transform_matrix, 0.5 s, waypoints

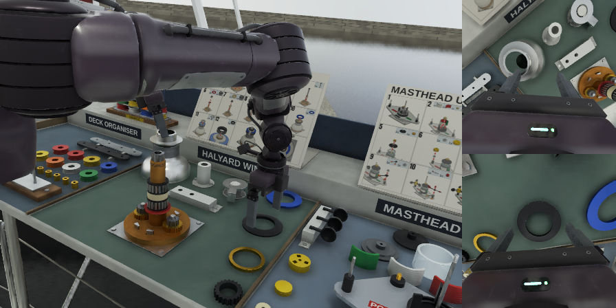R 599 -271 38, -1 0 -100, 99 -12 -1, 110. L 636 91 167, 20 -18 -96, -66 -75 0, 75. Base. Camera -148 -561 501, 82 44 -37, 50 -86 8
right matrix: 0.122 0.992 -0.009 0.599 0.992 -0.122 0.001 -0.271 -0.001 -0.009 -1.000 0.038; gripper: 0.110
left matrix: 0.727 -0.656 0.204 0.636 -0.630 -0.755 -0.182 0.091 0.273 0.003 -0.962 0.167; gripper: 0.075
base: 0.000 0.000 0.000

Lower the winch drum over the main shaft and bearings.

right matrix: 0.122 0.992 -0.009 0.598 0.993 -0.122 0.000 -0.271 -0.001 -0.009 -1.000 0.038
left matrix: 0.772 -0.612 0.169 0.691 -0.600 -0.791 -0.123 0.112 0.209 -0.007 -0.978 0.170
base: 0.000 -0.001 0.000
